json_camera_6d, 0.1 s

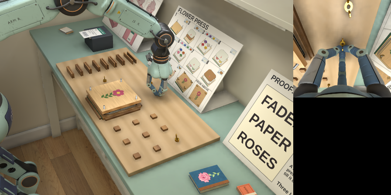R 47 -21 1377, -3 80 60, 100 3 1, 0, tips 0 -7 147, 8 6 147, -6 4 146. Base. Camera 1632, 3 -81 -59
{"arm": {"position": [0.047, -0.021, 1.377], "rotation": [0.012, -0.595, 0.803, 0.999, 0.034, 0.011], "gripper": 0.000, "thumb": [0.000, -0.007, 0.147], "index": [0.008, 0.006, 0.147], "middle": [-0.006, 0.004, 0.146]}, "base": [0.000, 0.000, 0.000]}

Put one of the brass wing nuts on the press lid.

{"arm": {"position": [0.047, -0.034, 1.367], "rotation": [-0.036, -0.596, 0.802, 0.999, 0.005, 0.049], "gripper": 0.000, "thumb": [0.000, -0.002, 0.145], "index": [0.002, 0.001, 0.144], "middle": [-0.002, 0.001, 0.144]}, "base": [0.000, 0.000, 0.000]}
